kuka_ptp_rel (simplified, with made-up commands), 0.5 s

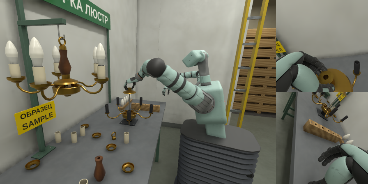R joints 76 110 -74 97 161 -69 -51, 462 -440 121, 0 0 -100, 50 87 0, 46, tips 13 10 105, 20 68 105, 5 68 106. L joints 138 67 -104 110 98 -81 149, 594 131 276, 33 -37 -87, -77 -64 -2, 25, tips 14 -20 104, 20 -59 105, 5 -58 105. Torso joints 155. Base. Camera 80 1013 498, 44 -87 -24, -89 -45 2

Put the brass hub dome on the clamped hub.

R: GRIP(46.3)
L: PTP_REL {A1 -1.48, A2 -0.20, A3 -0.44, A4 1.32, A5 -2.49, A6 0.77, A7 1.87}
L: GRIP(10.4)
L: SET_thumb({thumb_x -1.5, thumb_y 0.2, thumb_z 0.1})
